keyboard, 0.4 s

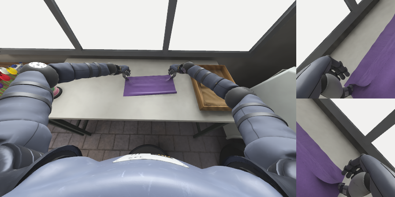R 193 595 600, -4 99 13, -33 -13 93, 22, tips 15 29 124, 21 65 126, 4 65 125, -13 66 122, -27 68 110. L -171 593 588, 4 99 13, -35 14 -93, 22, tips 15 -28 124, 21 -65 125, 4 -65 125, -12 -66 121, -28 -68 109. Base. Head 3 58. Camera 639, 0 85 53, 100 0 0

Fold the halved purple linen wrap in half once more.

R> d40 r45 s43 i9 q6 j4 x1 L> a32 r45 s26 i9 e8 l5
